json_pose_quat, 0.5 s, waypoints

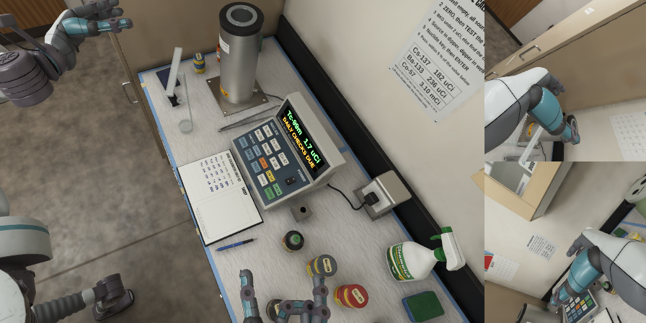R 672 -151 424, 45 89 -6, 89 -45 -9, 71, tips 22 -7 153, 22 116 155, 8 54 93. L 578 512 469, 100 8 2, 7 -95 30, 108, tips 22 6 153, 30 -122 155, 6 -123 154. Camera 571 -130 921, 23 38 -90, 91 -41 6
{"right": {"position": [0.672, -0.151, 0.424], "rotation": [0.385, -0.637, -0.354, -0.566], "gripper": 0.071, "thumb": [0.022, -0.007, 0.153], "index": [0.022, 0.116, 0.155], "middle": [0.008, 0.054, 0.093]}, "left": {"position": [0.578, 0.512, 0.469], "rotation": [0.081, 0.689, 0.132, 0.708], "gripper": 0.108, "thumb": [0.022, 0.006, 0.153], "index": [0.030, -0.122, 0.155], "middle": [0.006, -0.123, 0.154]}}

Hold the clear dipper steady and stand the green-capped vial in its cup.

{"right": {"position": [0.688, -0.137, 0.386], "rotation": [0.307, -0.657, -0.457, -0.515], "gripper": 0.044, "thumb": [0.022, 0.014, 0.153], "index": [0.021, 0.099, 0.155], "middle": [0.008, 0.055, 0.093]}, "left": {"position": [0.587, 0.512, 0.453], "rotation": [0.057, 0.717, 0.007, 0.695], "gripper": 0.070, "thumb": [0.022, -0.014, 0.153], "index": [0.030, -0.102, 0.155], "middle": [0.006, -0.101, 0.154]}}
